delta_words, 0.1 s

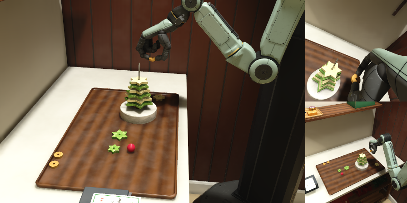R 14 417 1106, -3 100 -7, -93 0 36, 9, tips 22 35 128, 24 75 130, 8 53 85, -13 49 75. Base. Camera 624, 2 47 88, 100 -4 0

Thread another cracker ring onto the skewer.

R left 15 up 15 near 14 ccw 9 close 1t500500500i500499500m500500501r500500500 B500500500
